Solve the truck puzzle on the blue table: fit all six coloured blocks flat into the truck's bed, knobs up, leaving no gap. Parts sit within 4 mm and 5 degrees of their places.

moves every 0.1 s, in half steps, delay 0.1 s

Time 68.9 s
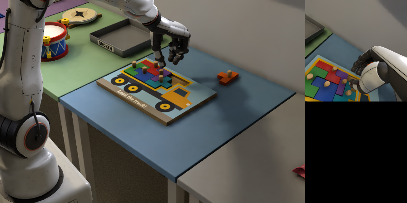C534 R509696605501600501582499558025t521543677i534589678m509590678r486556591l470556583e427590505

R601498496500530500500r500501502
R606498495501532498500r500501502
R606498495500532497500l501500500
R603498496500530497500
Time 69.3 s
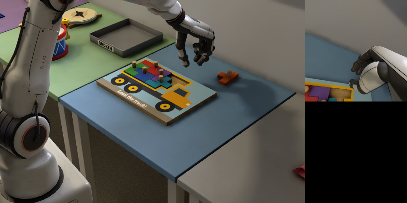C534 R531696604499600501592501538025t521543677i534589678m509590678r486557593l469556585e437595513

R601498496500530497500
R598498496500528497500
R584500498500524497500
R561500497501518496500
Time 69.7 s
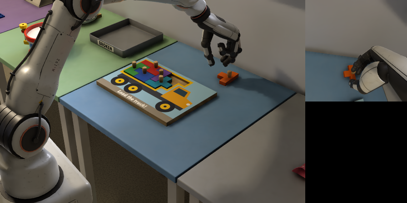C534 R552696604498600501598502517025t521543677i534589678m509590678r486557594l470556585e449604522

R538502497501512496500
R520512498500506497500
R508516499500502497500
R500508500
